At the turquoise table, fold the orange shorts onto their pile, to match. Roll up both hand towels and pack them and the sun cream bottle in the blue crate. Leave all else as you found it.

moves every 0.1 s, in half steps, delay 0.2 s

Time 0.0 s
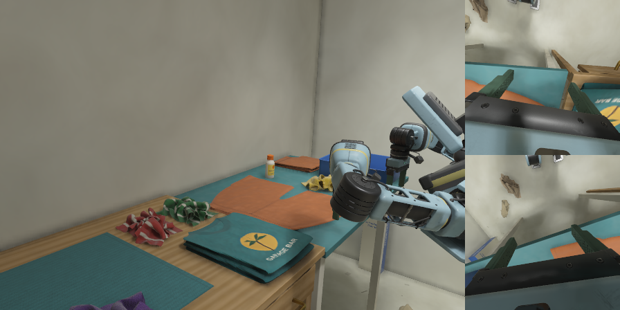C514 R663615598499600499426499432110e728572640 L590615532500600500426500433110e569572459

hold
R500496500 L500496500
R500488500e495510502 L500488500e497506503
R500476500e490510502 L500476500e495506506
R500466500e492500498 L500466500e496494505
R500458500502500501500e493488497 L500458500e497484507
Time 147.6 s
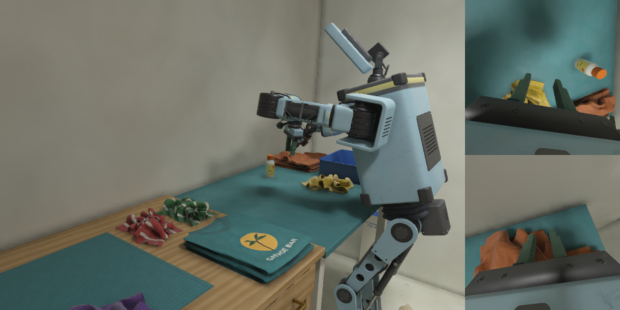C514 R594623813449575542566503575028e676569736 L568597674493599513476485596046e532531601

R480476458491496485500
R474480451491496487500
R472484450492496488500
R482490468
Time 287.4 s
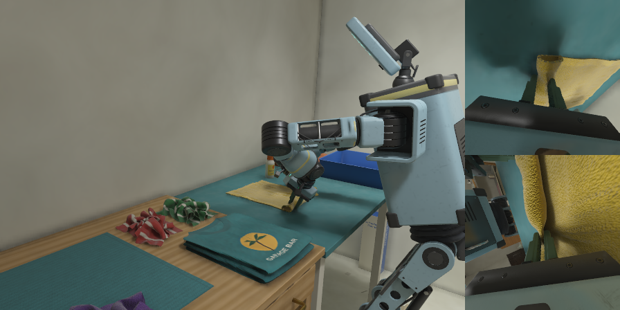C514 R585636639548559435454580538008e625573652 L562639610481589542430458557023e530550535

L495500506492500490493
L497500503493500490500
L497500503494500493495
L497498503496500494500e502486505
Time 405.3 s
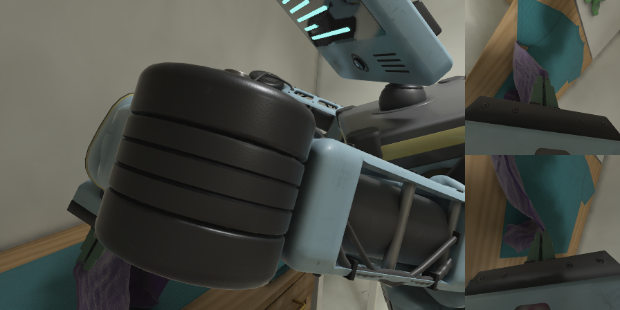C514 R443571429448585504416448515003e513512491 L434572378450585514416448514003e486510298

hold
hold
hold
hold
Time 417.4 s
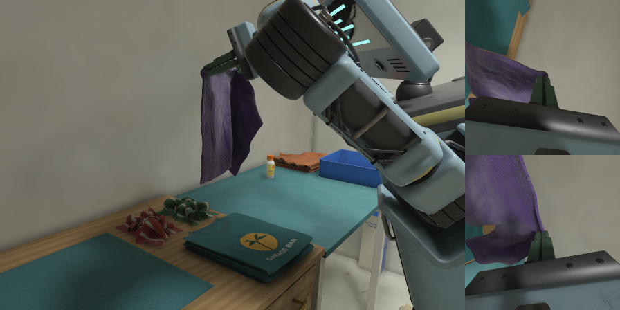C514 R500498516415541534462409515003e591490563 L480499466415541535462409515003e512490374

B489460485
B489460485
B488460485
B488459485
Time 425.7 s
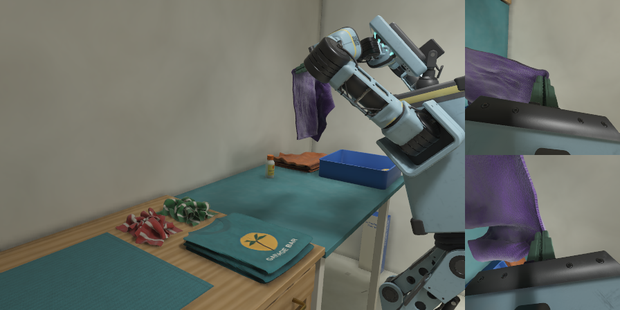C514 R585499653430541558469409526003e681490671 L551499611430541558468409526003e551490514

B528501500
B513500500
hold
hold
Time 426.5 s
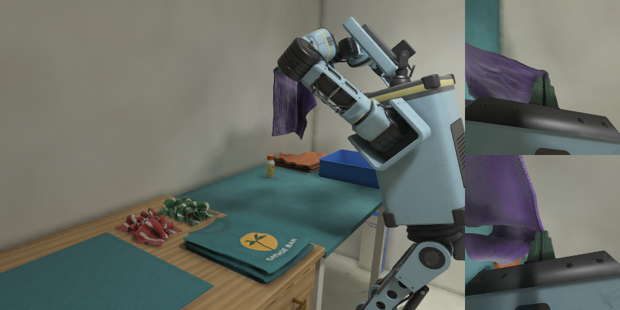C514 R574498662429540558469408526003e672490679 L540499621430540558469409526003e541490521

hold
hold
hold
hold
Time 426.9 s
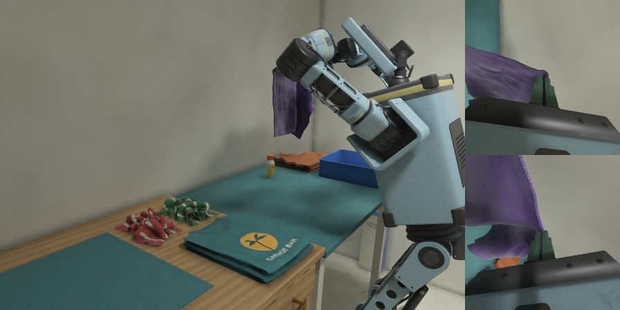C514 R573498663430541558469409526003e671490679 L539499621430541558469409526003e541490522

hold
hold
hold
R500500500
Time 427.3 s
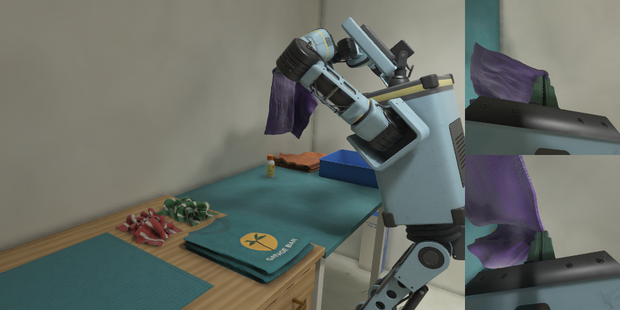C514 R573498663430541558469409526003e671490679 L539499621430541558468409526003e541490522

hold
hold
hold
hold
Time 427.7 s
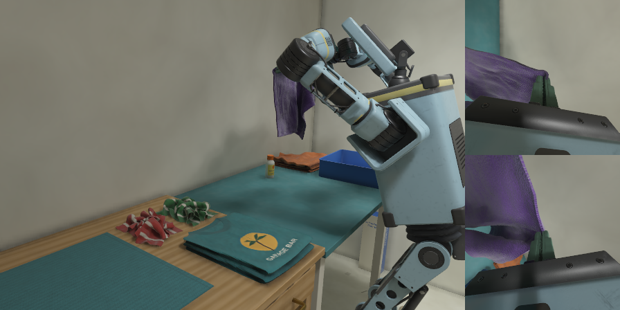C514 R573498663429541558469409526003e671490679 L539499621430541558468409526003e541490522

hold
hold
hold
hold
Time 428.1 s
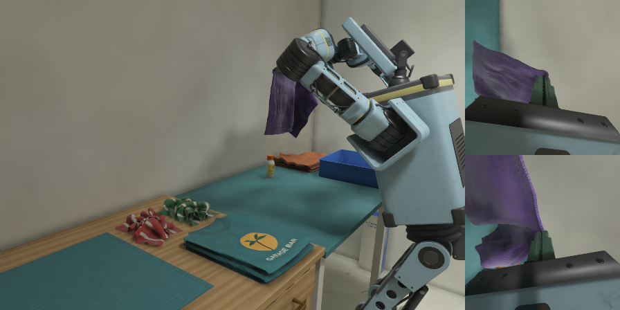C514 R573498663429541558469409526003e671490679 L539499621430541558469409526003e541490522

hold
hold
hold
hold
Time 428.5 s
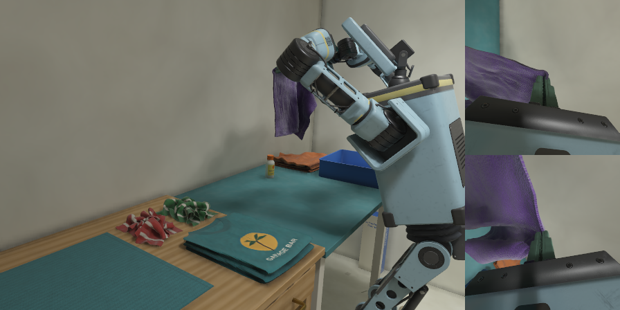C514 R573498663429541558469409526003e671490679 L539499621430541558469409526003e541490522

hold
hold
hold
hold
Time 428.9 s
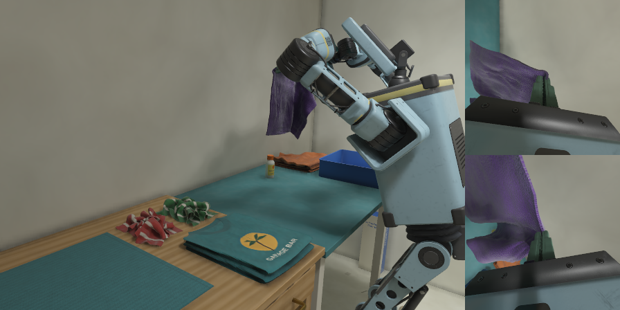C514 R573498663429541558469409526003e671490679 L539499621430541558469409526003e541490522

hold
hold
hold
hold
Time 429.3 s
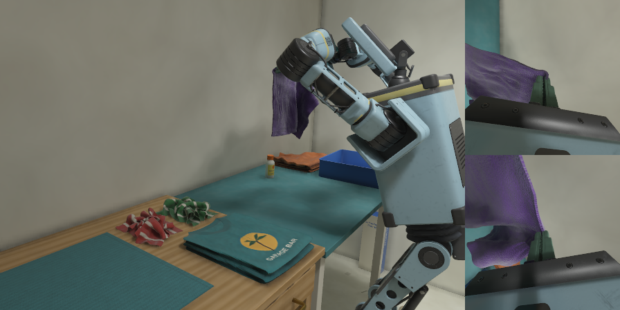C514 R573498663429541558469409526003e671490679 L539499621430541558469409526003e541490522

hold
hold
hold
hold
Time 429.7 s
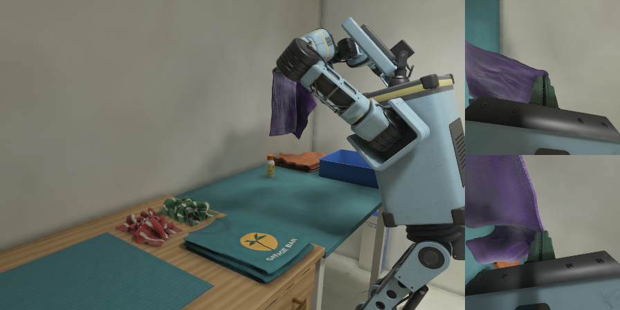C514 R573498663429541558469409526003e671490679 L539499621430541558469409526003e541490522

hold
hold
hold
hold
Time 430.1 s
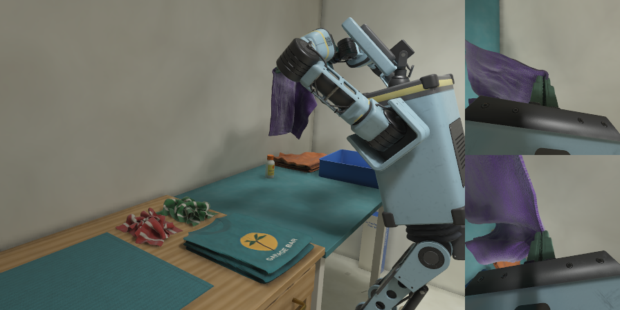C514 R573498663429541558469409526003e671490679 L539499621430541558469409526003e541490522

hold
hold
hold
hold
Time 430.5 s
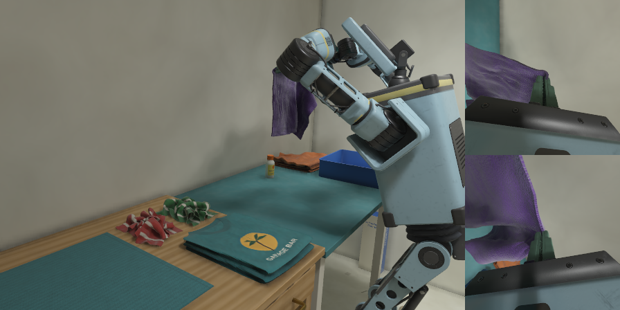C514 R573498663429541558469409526003e671490679 L539499621430541558469409526003e541490522

hold
hold
hold
hold
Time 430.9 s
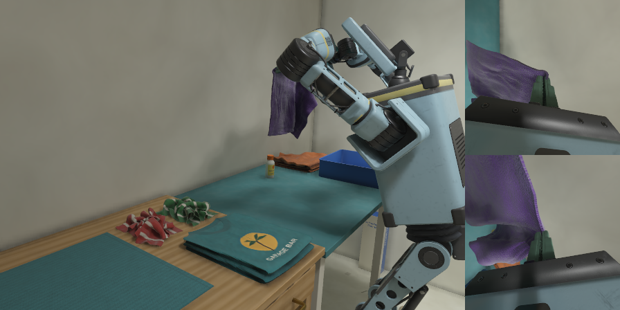C514 R573498663429541558469409526003e671490679 L539499621430541558469409526003e541490522

hold
R476520500500496500500 L485520493500494500500
R452540500500490500500 L469540486498490499500
R440552501499488497500 L460552486498488499500
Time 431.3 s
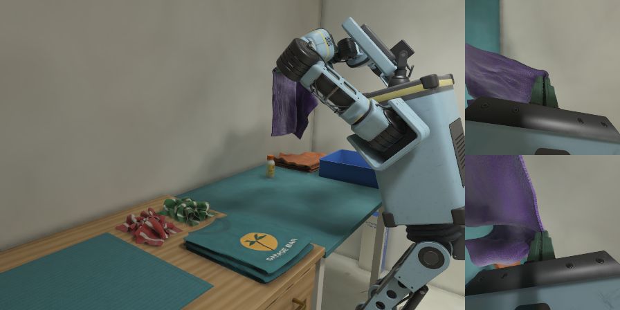C514 R573499663429540558469409526003e670490679 L539499621429541558468409525003e540491521

R441550499499486497500 L461550484498488499500
R446550497500488500500 L465550484500486500500
R449552496500488500500 L468550483500486500500
R449554496500488500500 L468554483499486497500e489516495
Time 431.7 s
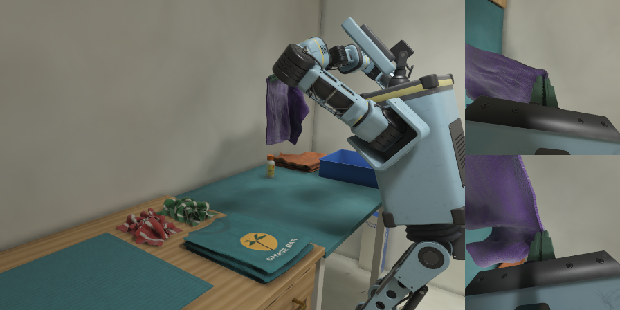C514 R562508662426542552465409524003e664495680 L532509618426542552466409524003e538494521

R449554496498486499500 L468556483499488497500
R452554495498486499500 L471556482498488499500
R452558494500488500500 L471558482498486499500
R455556493500488500500e471528500 L473556481498486499500
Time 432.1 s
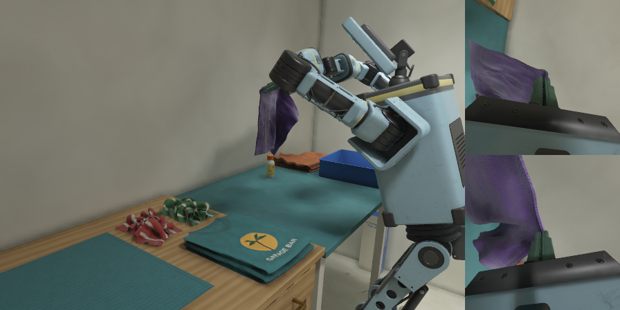C514 R551519661421542544463409521003e658501682 L525520614421542545463409520003e535499520

R456558491499488497500e473526501 L473558481498488499500
R456560491499488497500e470530497 L474558479499490497500e494518499
R455560488501490498500 L474558479499490497500e488524492
R455566488499492497500 L475564478500490496500e486530492
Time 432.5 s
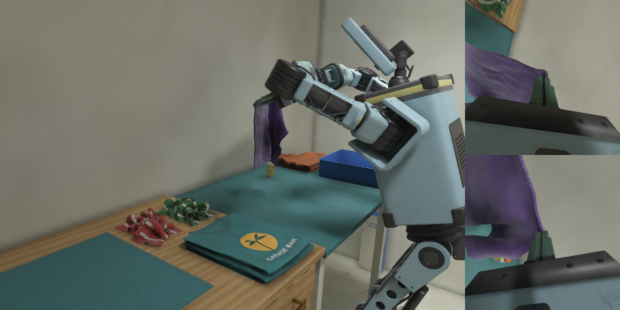C514 R541532660418544537460410518003e651508682 L519533611418543536460410518003e532505520

R451566486499492497500 L472568479500490496500
R454568485500490496500 L472568479499490497500
R456566486500490496500 L475568478497490497500
R462568487499492497500 L481568480498490495500
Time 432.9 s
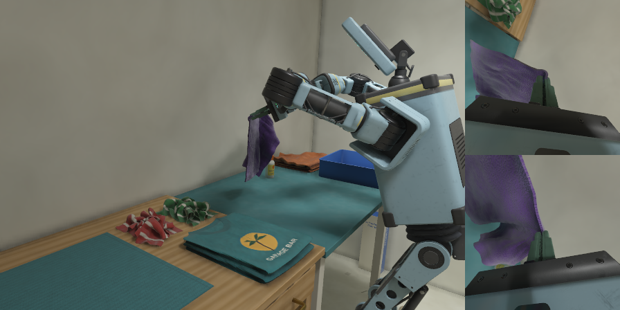C514 R530548656416546530457411515003e641517680 L513548605416546530457411515003e529512518

R467568489499492497500 L483568484500490496500
R477570492499492497500 L486568487499492497500e492530507
R487568494499492497500 L491568491499492497500e494522513
R502570496498494495500 L502570495498494495500
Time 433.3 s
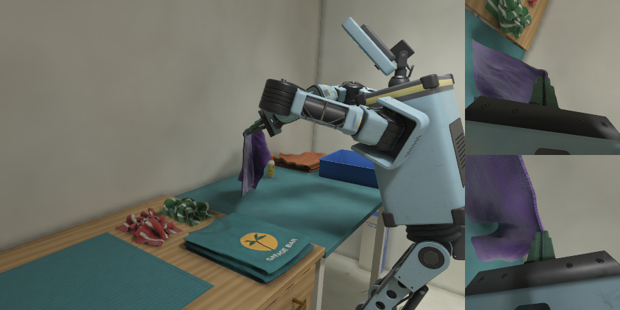C514 R522561654416548525454412513003e636524678 L509561602416548524454412513003e527518518

R514570498499498493500e500528504 L515570496499498493500
R524570496499500493500e504526506 L525570494499500493500
R530568492499500493500 L530568492499500493500
R537568491498500490500 L537566491498500490500
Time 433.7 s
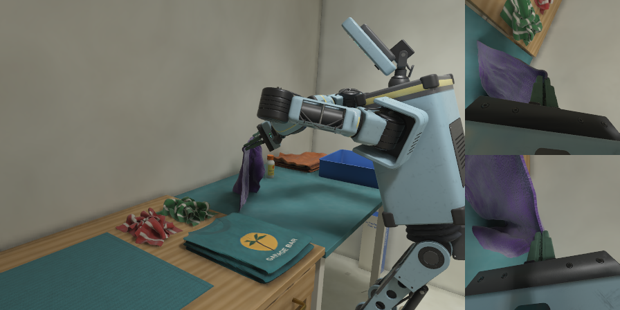C514 R522576652417551520450414512003e635532678 L509576600417551520450414512003e526524521

R542562490497500488500 L542562490497500488500
R547560489497500488500 L547560489495500487500
R552560488497500488500 L551560486495500487500e500526520
R552558487498500486500 L551556486495498487500e500526520
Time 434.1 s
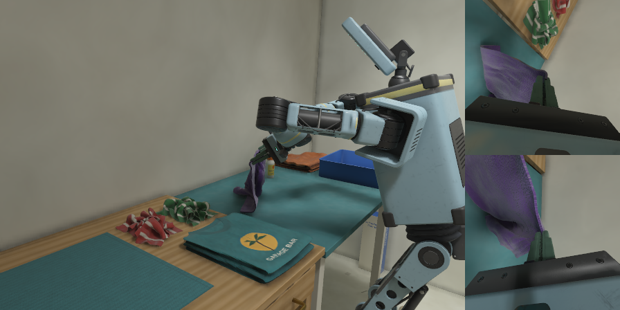C514 R530590650420557519445418513003e637538680 L517590598420557520445418513003e525531524

R552554488498500486500 L550554488497498488500e500528520
R549554489496502485500e510510507 L549554489498500486500e501530516
R547554489496502485500e508510506 L547554489498500486500e502530514
R544548490497500488500e508512506 L544550490495500487500
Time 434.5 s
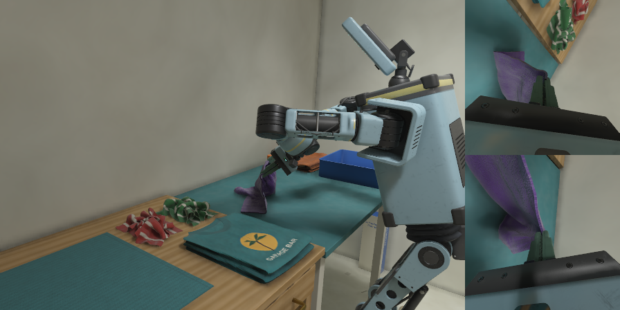C514 R542604647427566518436425515003e641542683 L529604595427566518436425515003e525539529

R544552490497500488500e510516507 L545552488495500487500
R544550490497500488500 L544548490498500486500
R544546490498500486500 L543544489498500486500
R545546488496500485500 L543546487495500487500
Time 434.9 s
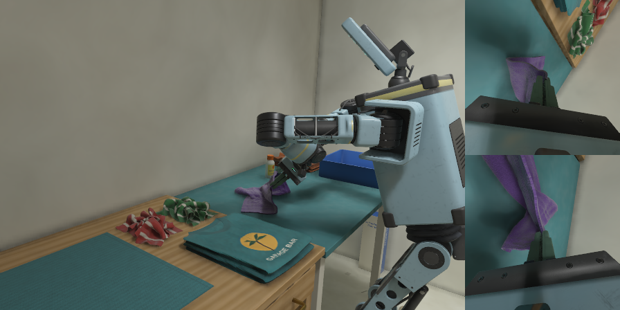C514 R552614645433573516429431517003e643546684 L539615593433573516429432517003e526546533

R544542490495500487500 L544544490495500487500
R547544489497500488500 L546542490497500488500
R549542489498500486500 L549542489498500486500
R550542488498500486500e505508502 L550542488498500486500e508528512
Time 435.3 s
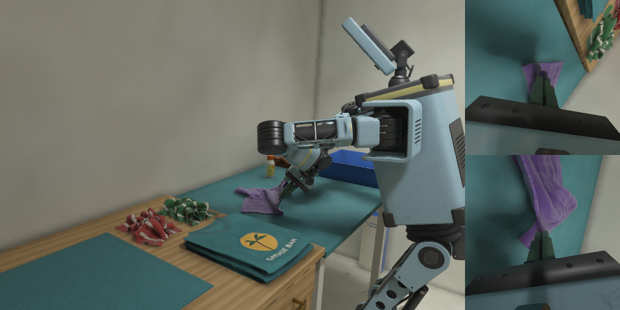C514 R561624643441579514423439519003e645549685 L549625591441579514423439519003e527553535

R550538488498500486500 L548538487497500488500
R547534489495500487500 L545534488495500487500
R542528490495500487500 L540528490495500487500
R535522492499500488500 L534522493498500490500
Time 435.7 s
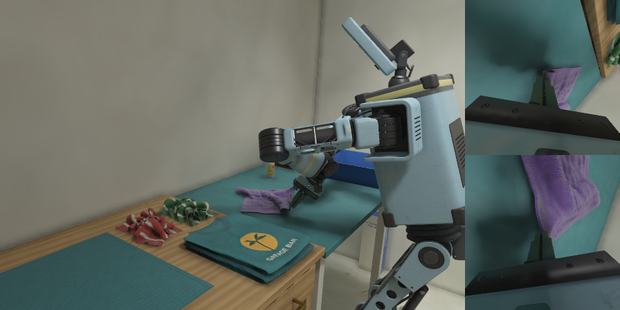C514 R571632640448584513418446520003e646551686 L558632588448584513418446520003e529558538

R527518493500500491500 L527518493500500491500
R522512495499500493500 L523512493499500493500
R518508495498500495500 L518508495499500493500
R511504496498500495500 L512504497498500495500
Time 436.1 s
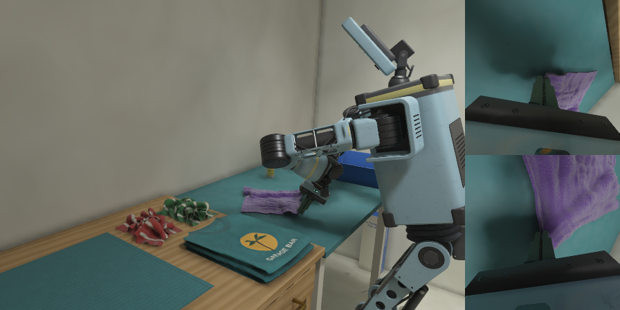C514 R579637639455589511414454521003e648553686 L566638586455589511414454521003e530563539

hold
R500500500 L500500500
hold
hold
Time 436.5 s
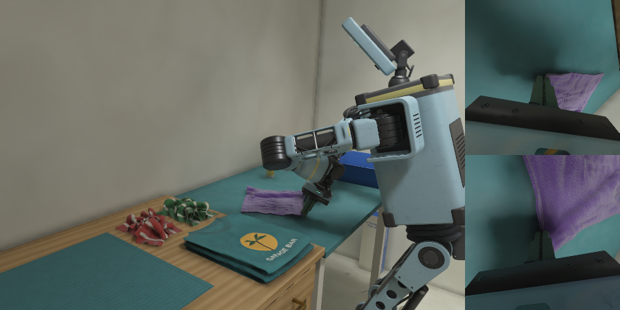C514 R581638638458590510412457521003e648553686 L568638586458590510412457521003e531564539

hold
L498500499
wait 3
R500500500500500500510 L500500500500500500510
R500498500500500500507 L500498500500500500507
hold
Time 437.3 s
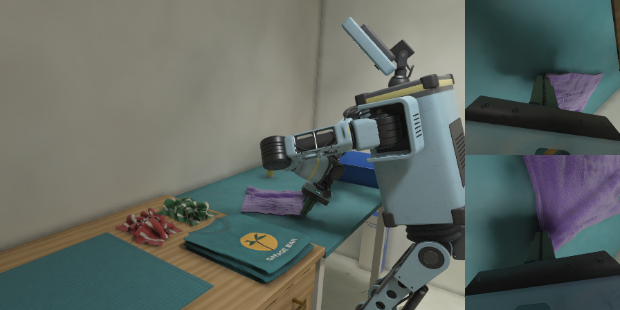C514 R581638638458590510412457521003e648553686 L568638586458590510413456521003e530564539

hold
hold
hold
R501500498500500500511 L501498498500500500511
R501498498
